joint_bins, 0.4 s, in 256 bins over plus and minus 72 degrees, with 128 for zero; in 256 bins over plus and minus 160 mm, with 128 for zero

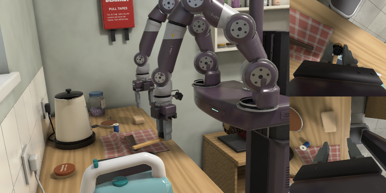R joints 23 9 28 118 0 24 -120, 328 -305 106, -1 0 -100, -99 -13 1, 55. L joints -27 23 17 120 0 19 45, 343 44 81, 0 0 -100, -31 95 0, 30. Torso joints 780. Base. Camera 624 969 478, -22 -94 -25, -97 24 -7

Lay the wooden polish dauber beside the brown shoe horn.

128 128 128 128 128 128 128 150 122 137 124 113 128 138 62 0 128 128 128 128
